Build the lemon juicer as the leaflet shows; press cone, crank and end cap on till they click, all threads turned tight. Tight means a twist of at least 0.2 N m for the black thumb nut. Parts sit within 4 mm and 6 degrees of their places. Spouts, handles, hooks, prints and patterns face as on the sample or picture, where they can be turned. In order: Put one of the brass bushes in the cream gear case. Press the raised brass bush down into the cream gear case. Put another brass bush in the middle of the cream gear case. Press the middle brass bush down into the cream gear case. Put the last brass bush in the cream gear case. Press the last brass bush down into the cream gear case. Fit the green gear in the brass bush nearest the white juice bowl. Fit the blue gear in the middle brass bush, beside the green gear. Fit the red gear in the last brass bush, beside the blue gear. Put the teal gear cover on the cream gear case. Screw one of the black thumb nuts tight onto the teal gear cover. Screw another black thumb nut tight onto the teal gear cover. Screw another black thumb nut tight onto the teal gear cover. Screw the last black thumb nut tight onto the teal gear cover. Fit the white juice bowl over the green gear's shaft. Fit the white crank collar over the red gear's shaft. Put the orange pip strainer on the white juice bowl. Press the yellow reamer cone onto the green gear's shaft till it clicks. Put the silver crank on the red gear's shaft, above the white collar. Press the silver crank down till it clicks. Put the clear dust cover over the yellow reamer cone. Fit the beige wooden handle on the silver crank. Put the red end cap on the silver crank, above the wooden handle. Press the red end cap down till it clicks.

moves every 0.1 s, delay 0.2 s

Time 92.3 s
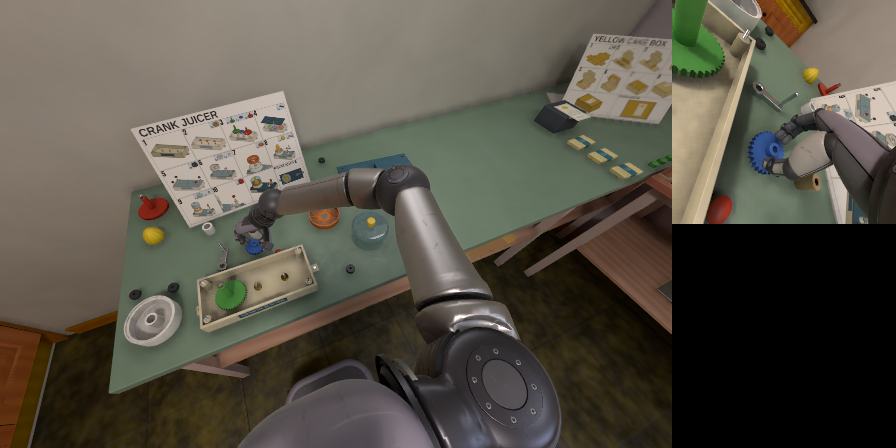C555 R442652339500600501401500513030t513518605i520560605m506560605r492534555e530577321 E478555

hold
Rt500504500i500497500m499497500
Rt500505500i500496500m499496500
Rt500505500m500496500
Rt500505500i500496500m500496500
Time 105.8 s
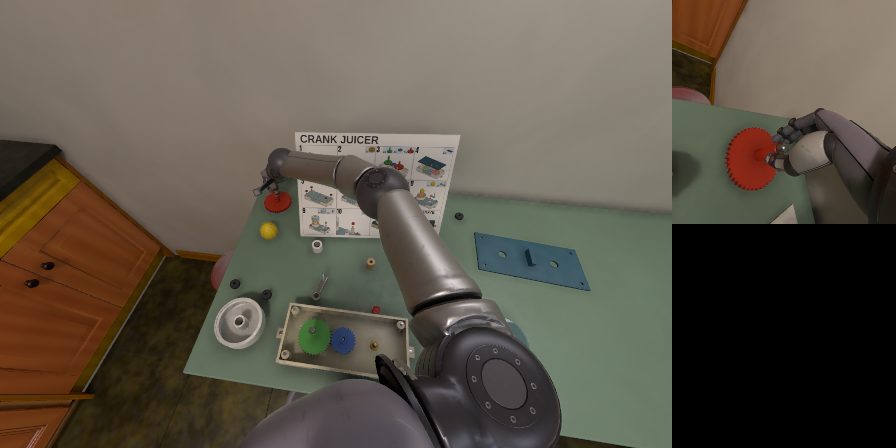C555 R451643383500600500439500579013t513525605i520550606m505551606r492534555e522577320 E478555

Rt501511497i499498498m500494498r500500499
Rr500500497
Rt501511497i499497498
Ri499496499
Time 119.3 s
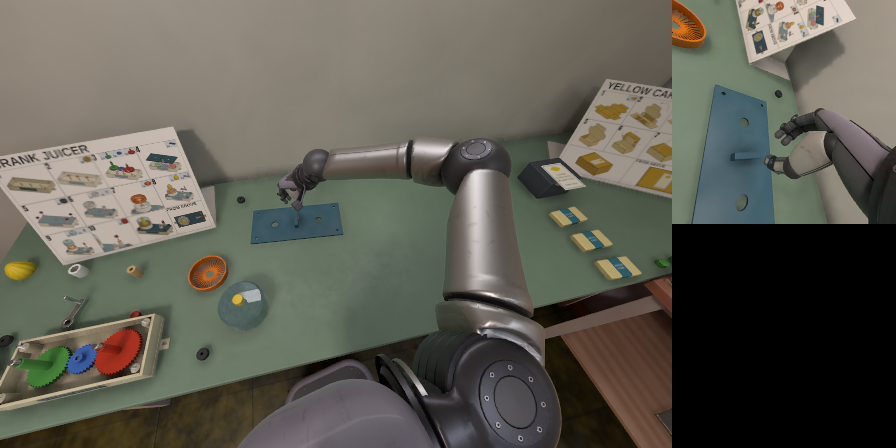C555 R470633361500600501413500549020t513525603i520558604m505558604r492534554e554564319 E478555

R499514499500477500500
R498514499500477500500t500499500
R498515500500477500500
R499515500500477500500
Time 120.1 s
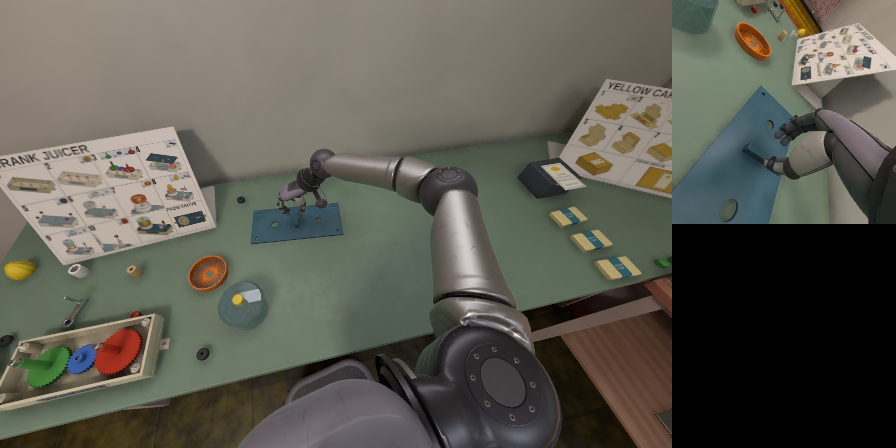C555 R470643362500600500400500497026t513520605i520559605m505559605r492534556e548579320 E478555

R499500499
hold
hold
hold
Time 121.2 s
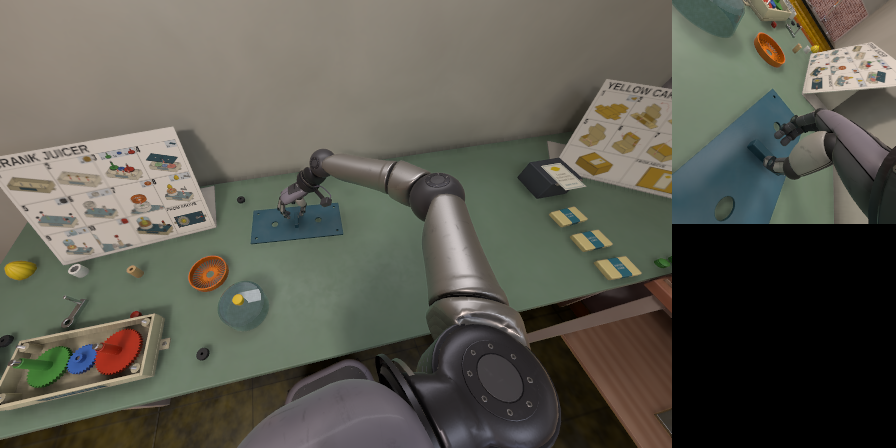C555 R470645361500600500401500487026t513520605i520559605m505559605r492534556e546580321 E478555

R499519499
R499523499
R499519499
R499511499
hold
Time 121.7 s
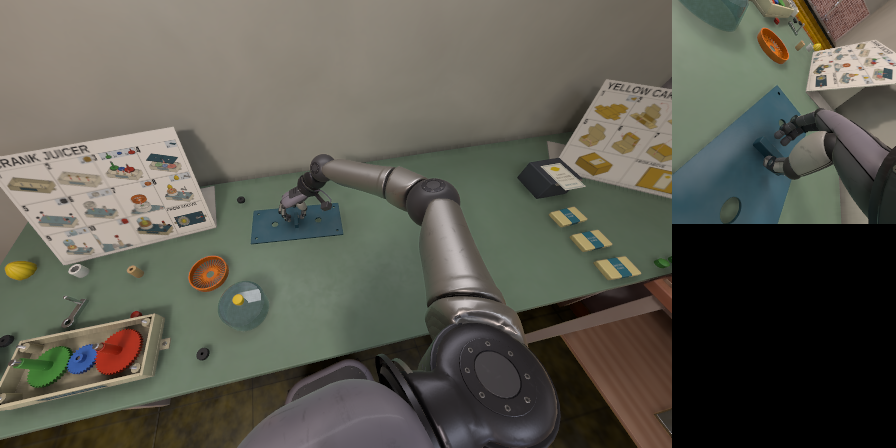C555 R470651362500600500401500487026t513520605i520559605m505559605r492534556e545585320 E478555

hold
hold
Rt500504500i500495500m500496500
Rt500505500m500495500
Rt500505500i500494500m500495500
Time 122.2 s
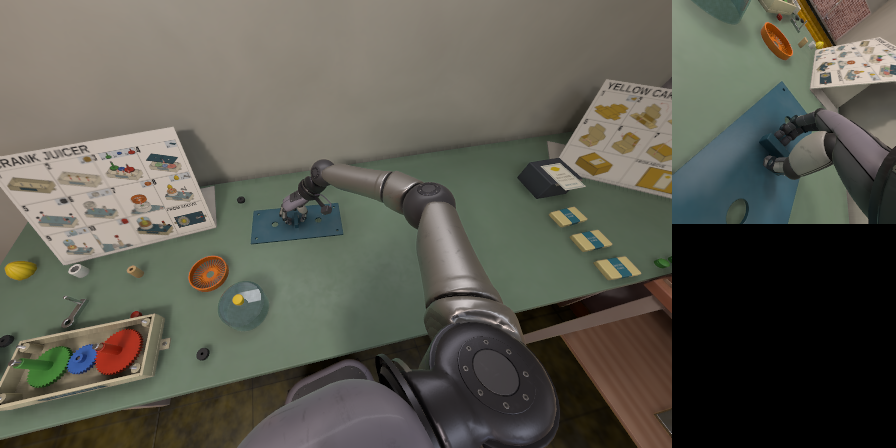C555 R470653362500600500401500487025t513521605i520558605m505558605r492534556e544586320 E478555

Rt500504500i500494500m500495500
Rt500504500i500494500m500495500
Rt500504500i500494500m500495500
Rt500505500m500495500
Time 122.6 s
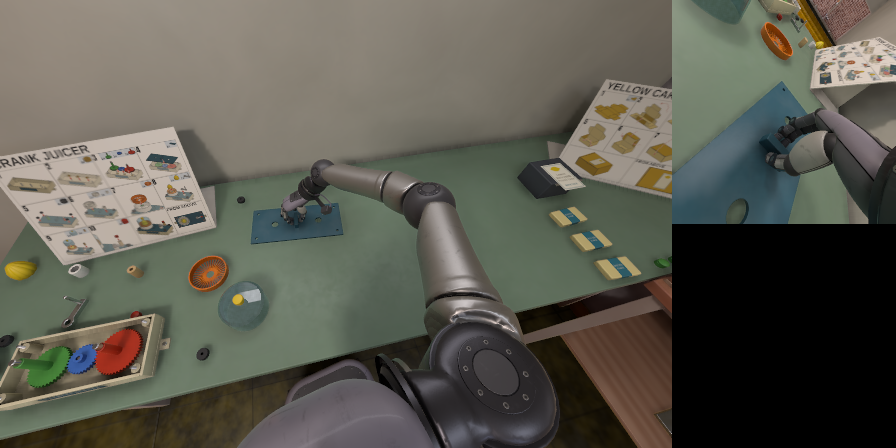C555 R470653362500600500401500487013t513526605i520551606m505552605r492534556e544586320 E478555

Rt500501500i500498500m500499500
Rt501511496i499493497m500495497r500500499
Rt502521491i497488495m499491495r500500497
Rt503528487i497485493m499487493
hold
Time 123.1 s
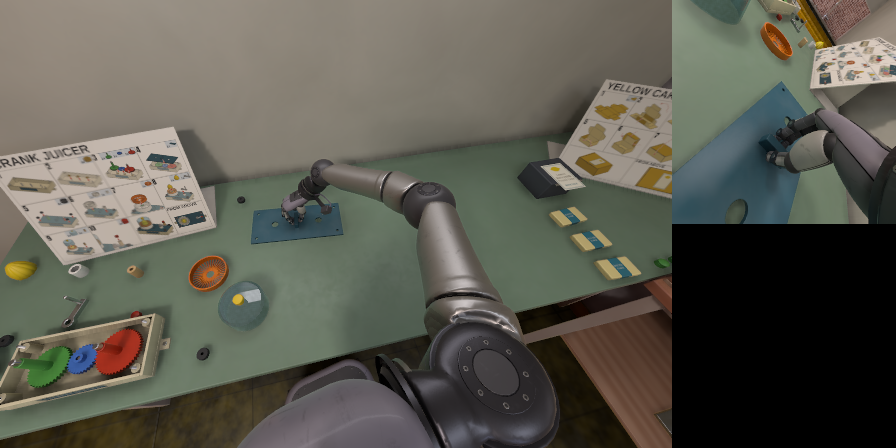C555 R470653362500600500401500487008t513528605i520548606m505549605r492534555e544586320 E478555

Ri497485493r500500498
Rr500500498
Ri495486494r500500498
hold
R499496499t503528487r500500498
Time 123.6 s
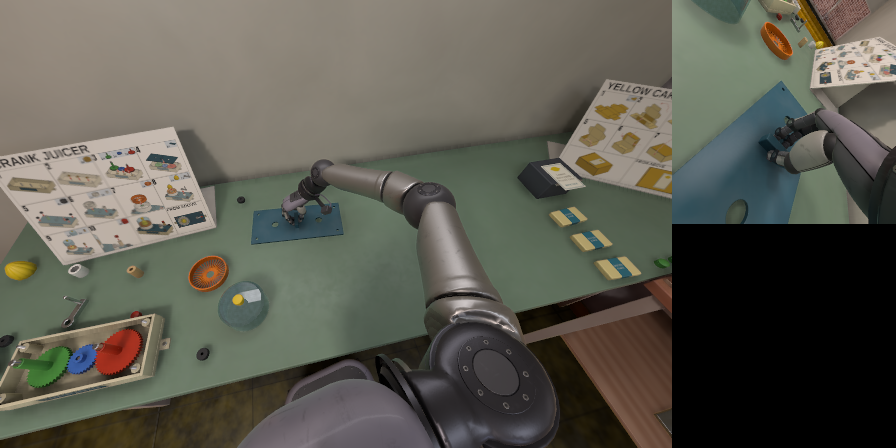C555 R470653362500600500401500488006t513529604i521547605m504548605r492534551e544586320 E478555

R499484499
R499469499
R499452499i496485493r500501498
R500442498
R500443498e508475502
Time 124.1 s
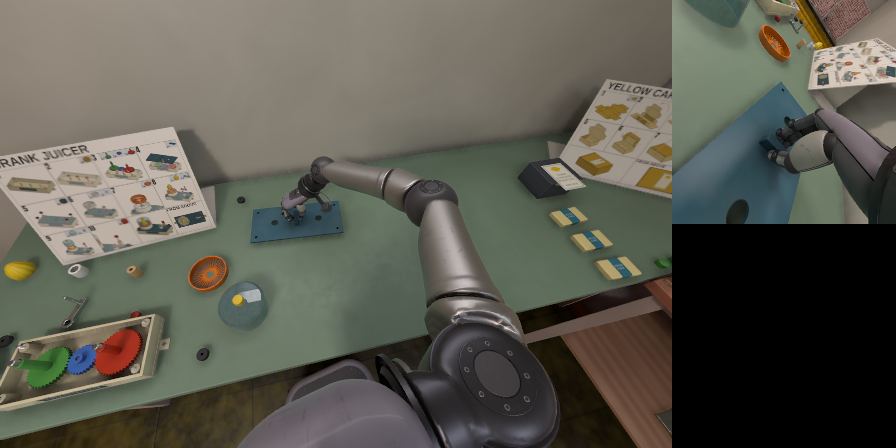C555 R470648361500600500401500488006t513529604i521548606m504548605r492534549e546581320 E478555

R499451498e507481500
R499469499t504527487r500501499
R499483499
hold
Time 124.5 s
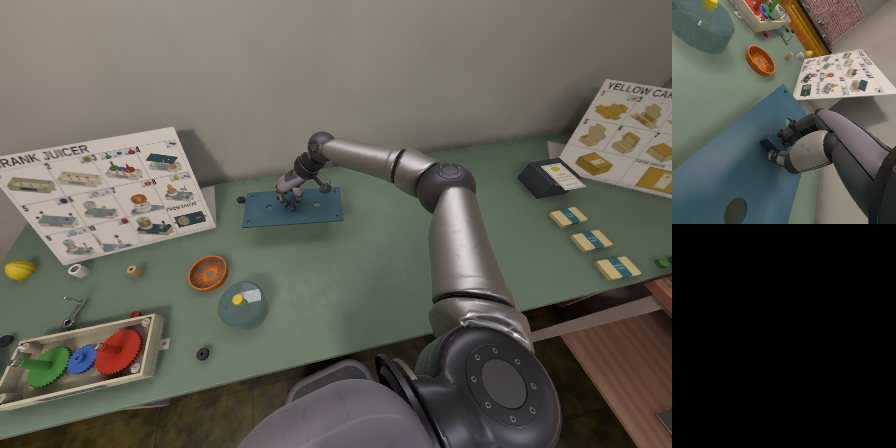C555 R470630362500600500401500488006t512529604i518548606m504548605r492535548e549573321 E478555

hold
hold
B500500501
B501502508
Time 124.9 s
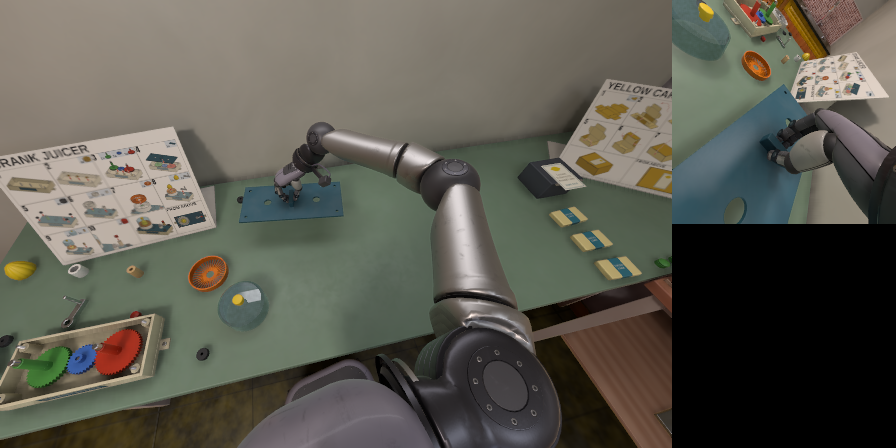C555 R470627362500600500401500487006t513529604i518548606m504548605r492536547e549573320 E478555

B503506520
R498499498 B505511536
Rt502526487 B506515550
R497499498500499499500 B507518561
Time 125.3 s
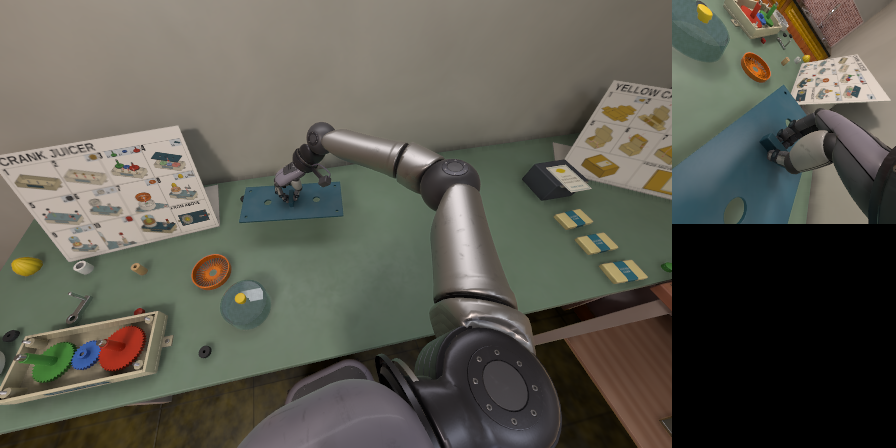C555 R469627362500600500401500487006t513529604i518548606m504548605r492536547e545573321 E478555

B508521569
B509522574
B509523576
B509522575
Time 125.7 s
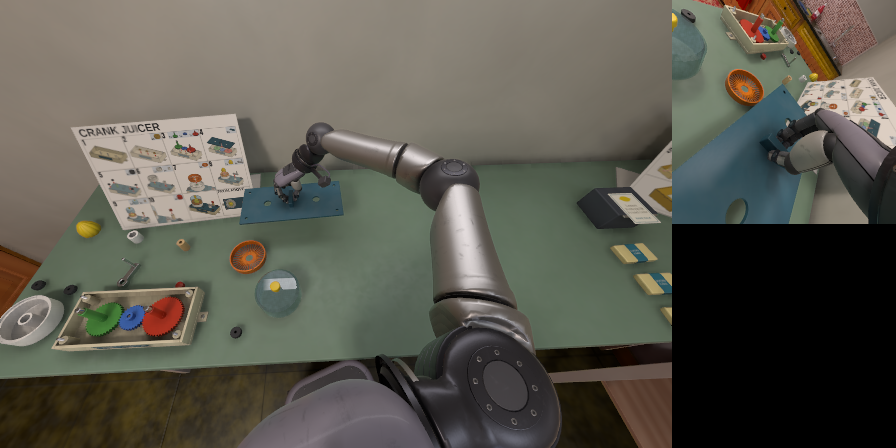C555 R470628361500600500401500487006t512529604i518548606m504548605r492536547e544573322 E478555

B508521570
B507518562
B506515551
B505511538
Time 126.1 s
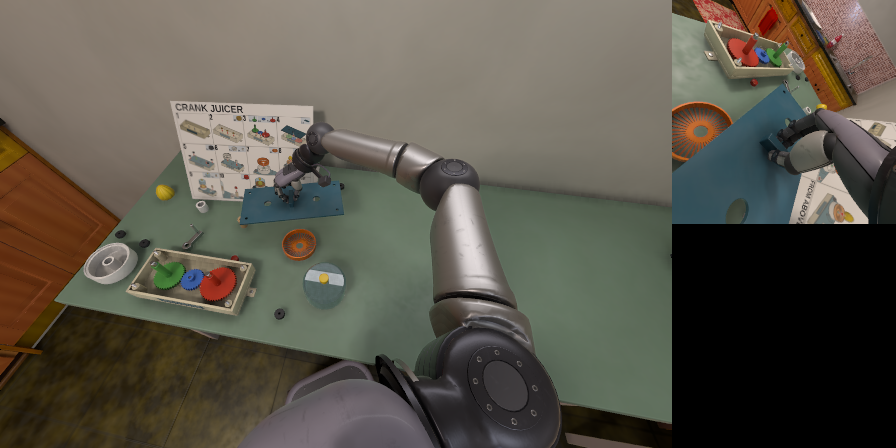C555 R470628361501600500401500487006t512529604i518548606m504548605r492536547e546573321 E478555

B503507523
hold
R501498499
hold
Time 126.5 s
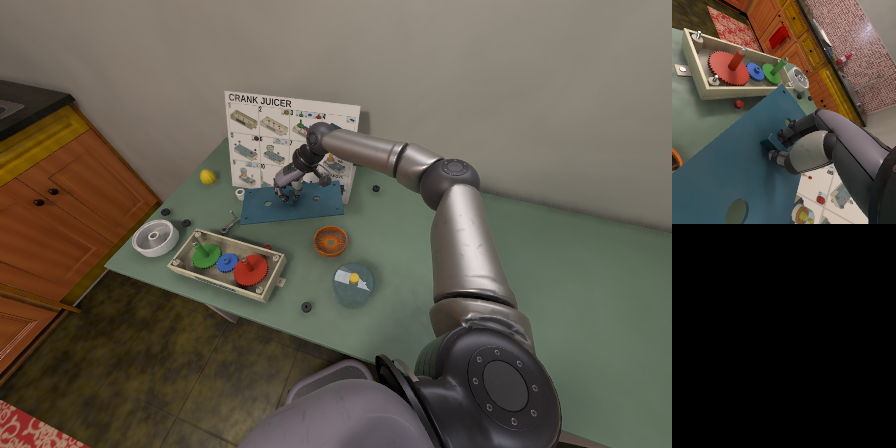C555 R470628361501600500401501487006t512529604i518548606m504548605r492536547e550573320 E478555

hold
hold
hold
hold
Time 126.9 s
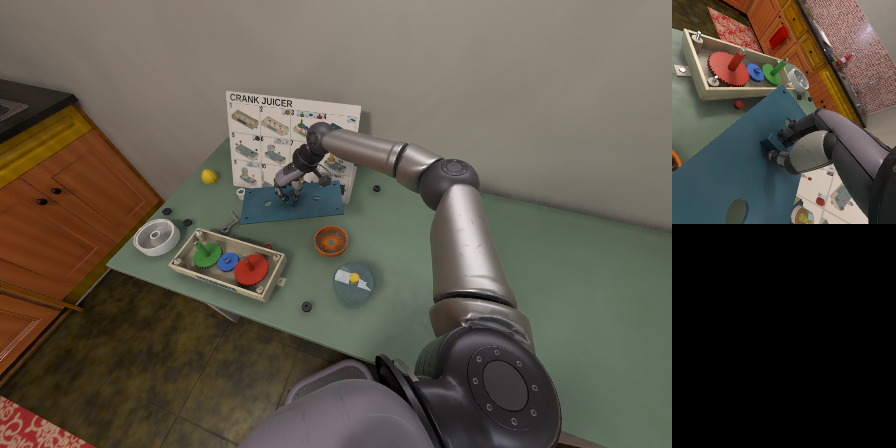C555 R470628362500600500401500487006t512529604i518548606m504548605r492536547e548573321 E478555

hold
hold
hold
R488494489500503500500
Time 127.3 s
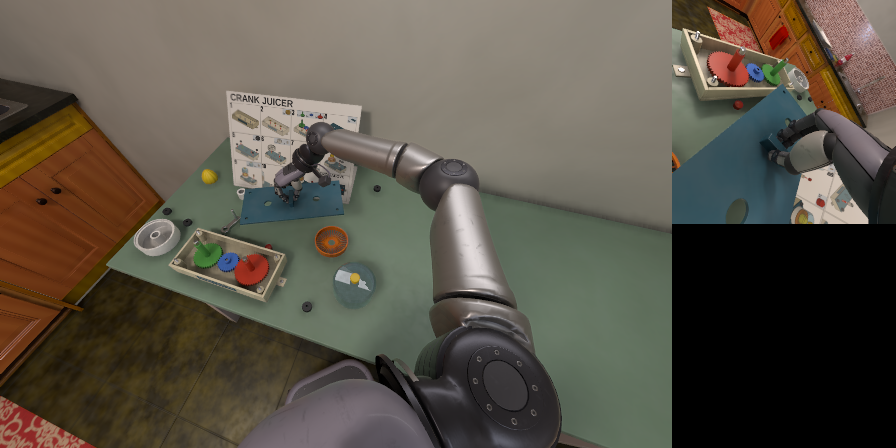C555 R470628361500600500401500487006t512529604i518548606m504548605r492536547e549573321 E478555

R477490478500507500500
R464486467501510500500
R458484461501513500500
R454485458500514500500e482478501
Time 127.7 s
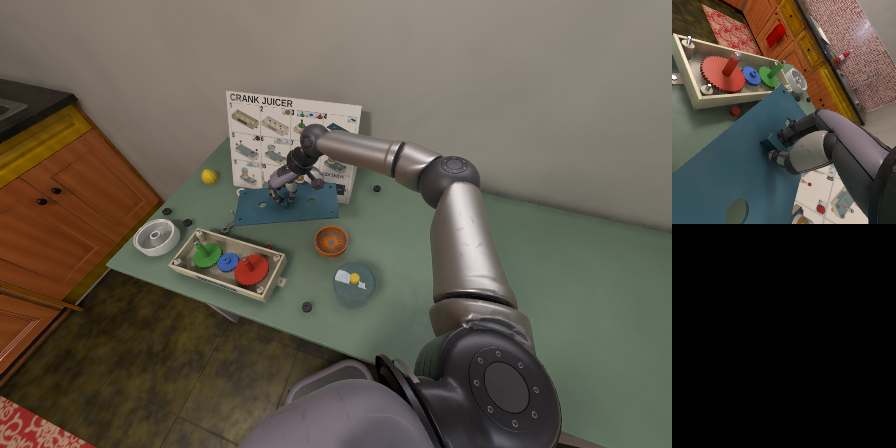C555 R464625356500600500400500493006t512529604i518548606m504548605r492536547e548570320 E478555

R452487457500514500500e476477500
R452491456500514501500e469476499
R451495456500514501500e462475497
R452499456500514501500t502526488e457475494
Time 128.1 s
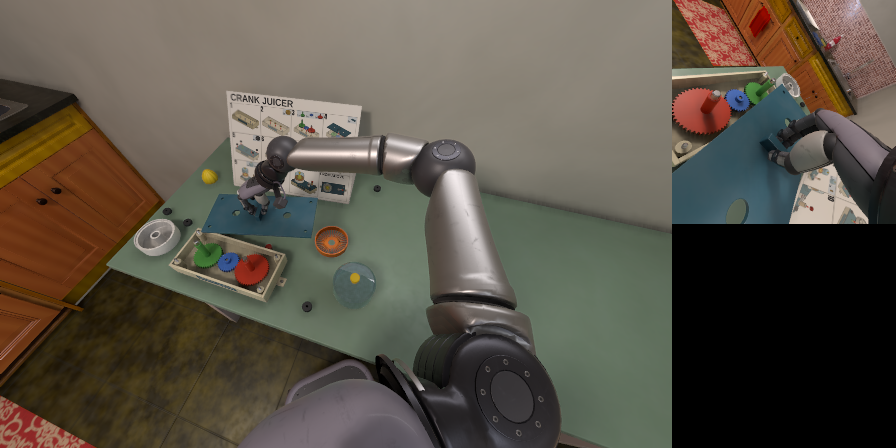C555 R448621342501600500400501509006t512529604i518548606m504548605r492536547e540562321 E478555

R454502458500514500500e454479492
R461503464500512500500
R469503471500510500500
R482502482
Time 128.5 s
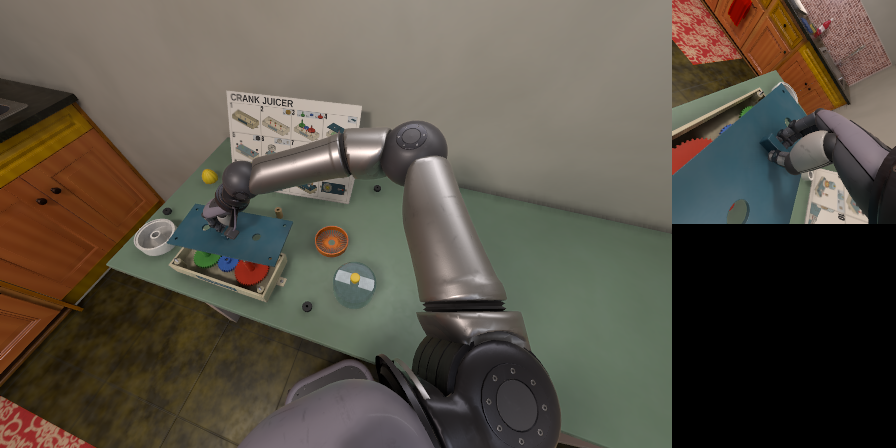C555 R432622328501600500403500525006t512529604i518548605m504548605r492536547e526554318 E478555

R492500491500503501500
hold
R500498499
hold
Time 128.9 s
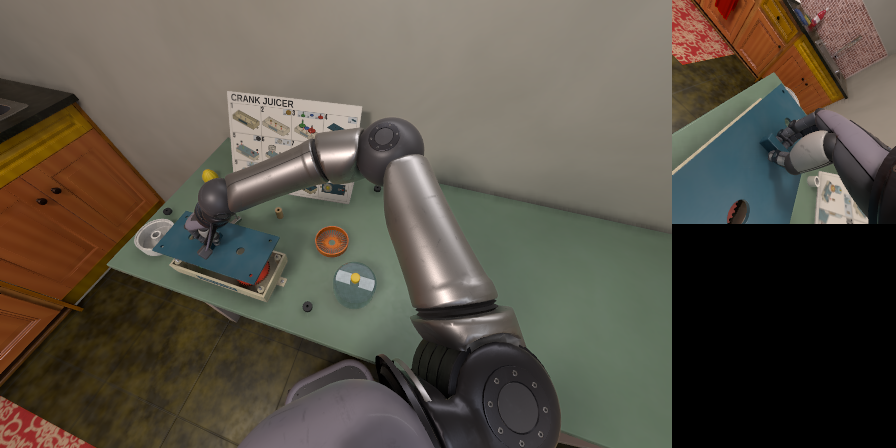C555 R428623323500600500405500530006t512529604i518548605m504548605r492536547e520553317 E478555

hold
R500500498
R501503498501500501500
R501505497501499502500
R501505497
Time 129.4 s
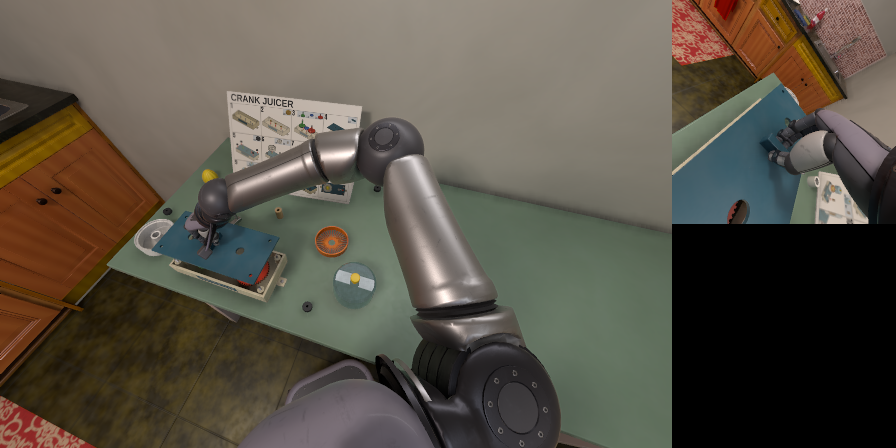C555 R428624323500600500405499530006t512529604i518548605m504548605r492536547e520553317 E478555

R500504498501499502500
R500504498
R500505498
R501505498
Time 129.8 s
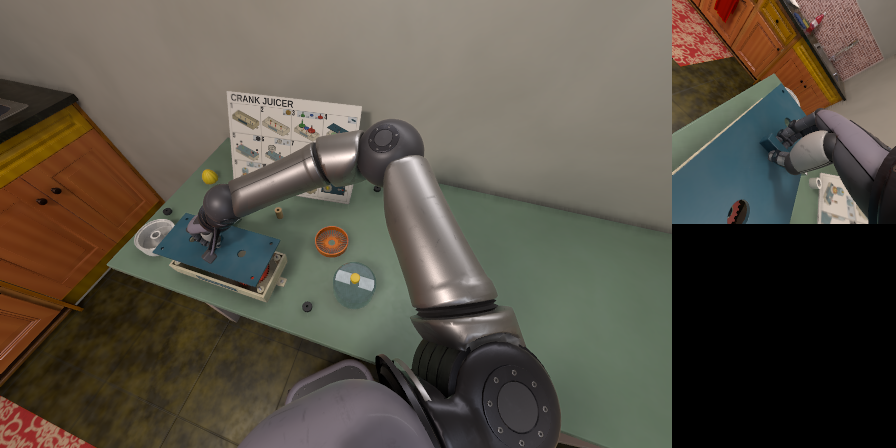C555 R428626323497600501404497529006t511529604i518548605m504548605r492536547e520554317 E478555

R500505499
R500505499
R500505499
R500505499
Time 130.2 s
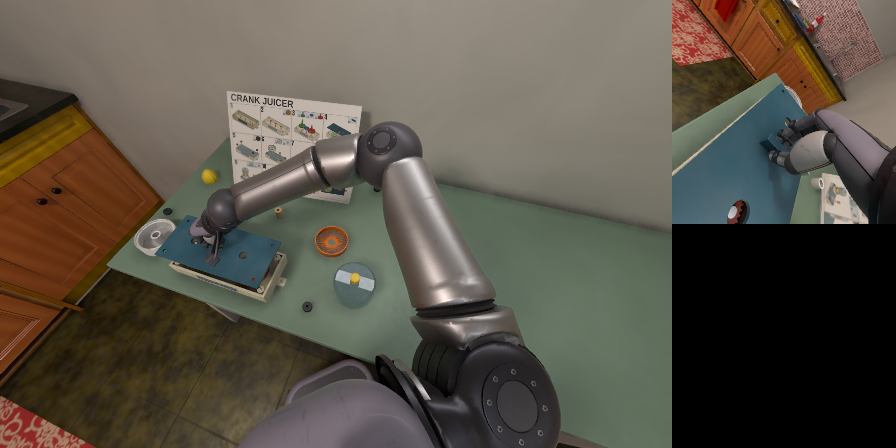C555 R428628323497600501404497529006t511529604i518548605m504548605r492536547e520555317 E478555

R500504499
R500504498
hold
R500501499
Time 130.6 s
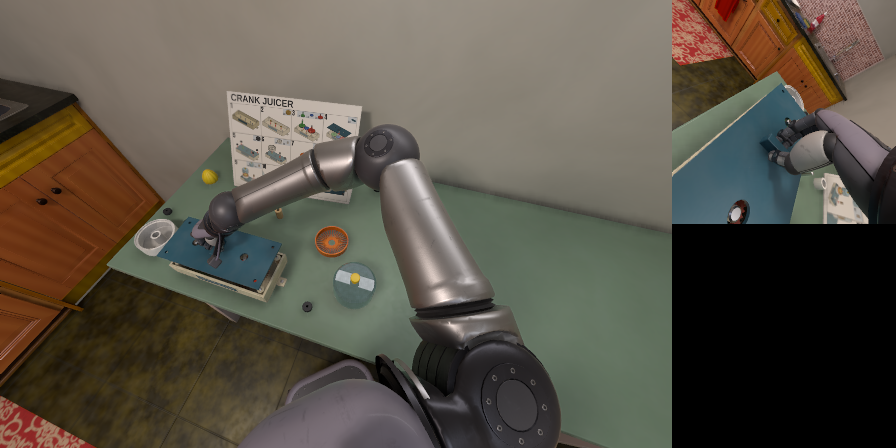C555 R428631323497600501404497529006t511529604i518548605m504548605r492536547e520556317 E478555

R500499499
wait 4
R501498499
hold
hold
hold
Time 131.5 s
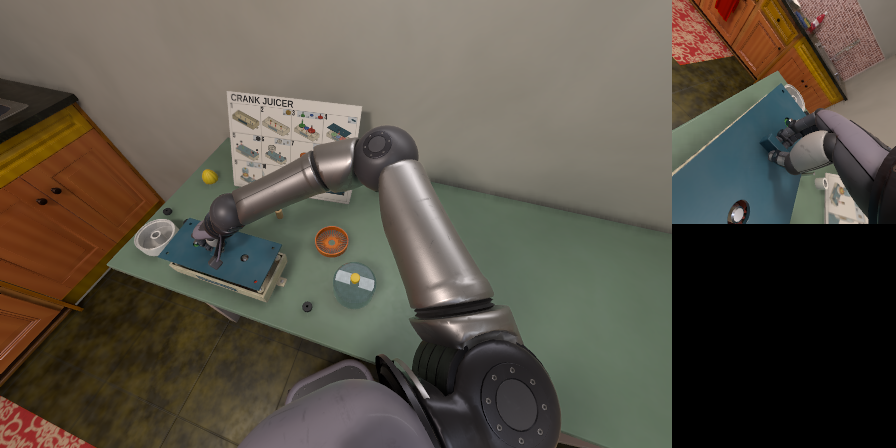C555 R428631323497600502404497529006t511529604i518548605m504548605r492536547e520556317 E478555

R500504499
R500509499
R500513498
R500512498
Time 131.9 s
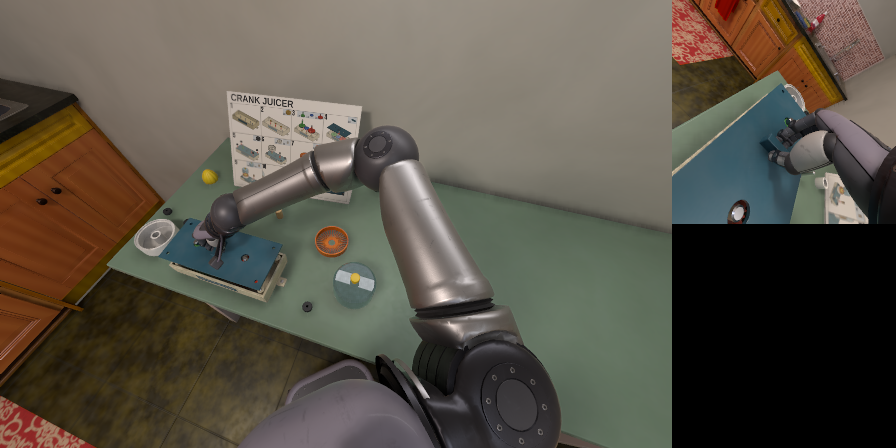C555 R428633323497600502404497529006t511529604i518548605m504548605r492536547e519557318 E478555

R500510498
R500507499
R500503499
hold
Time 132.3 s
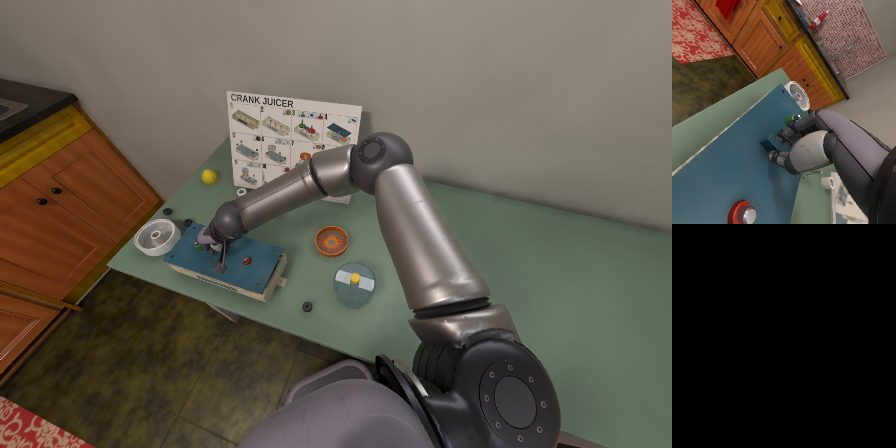C555 R428637323497600501404497529006t511529604i518548605m504548605r492536547e518559318 E478555

hold
hold
R500500499
R500502499
R500503499500501500500
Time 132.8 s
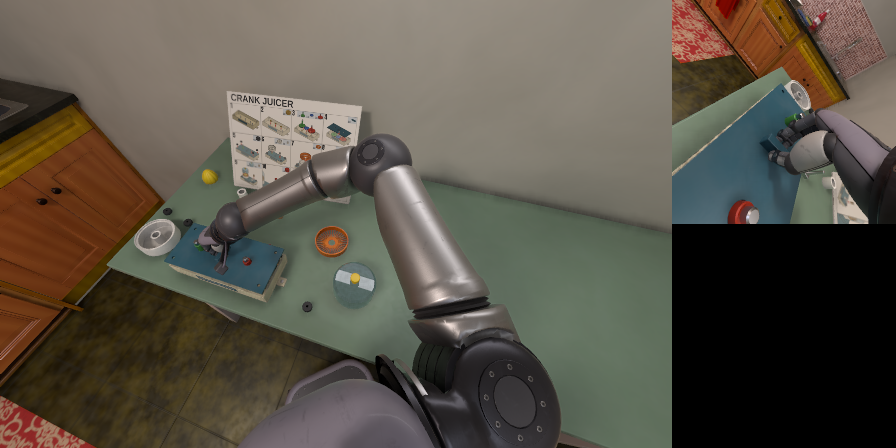C555 R428638323497600501404497529006t511529604i518548605m504548605r492536547e518560318 E478555

R500504498
R500504498e501506501
R500505498
R500504499
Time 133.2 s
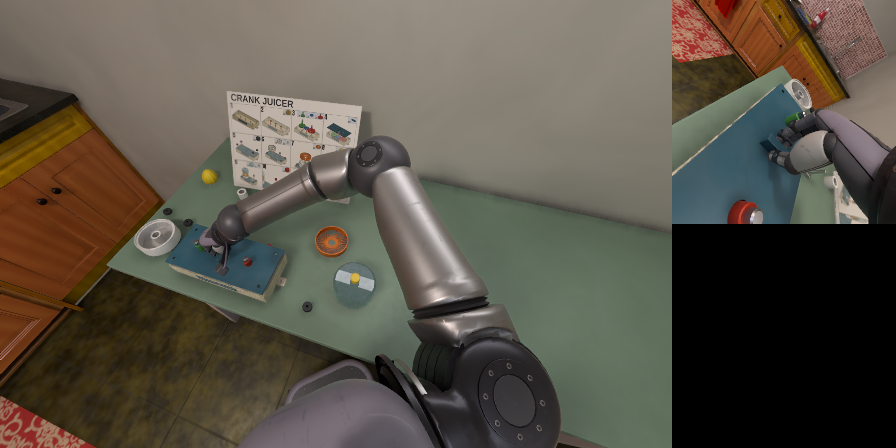C555 R428639323497600501405497530006t511529604i518548605m504548605r492536547e518561318 E478555

R500504499
R500504499
R500504499
R500503499
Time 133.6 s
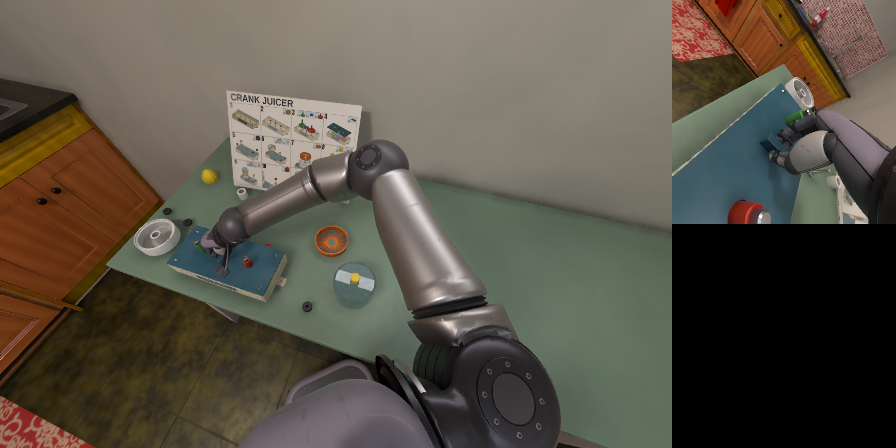C555 R428641323497600501405497530006t511529604i518548605m504548605r492536547e518563318 E478555

hold
hold
hold
R500500499t501513495i500492497m500494497
Rt501500500i500499500m500499500
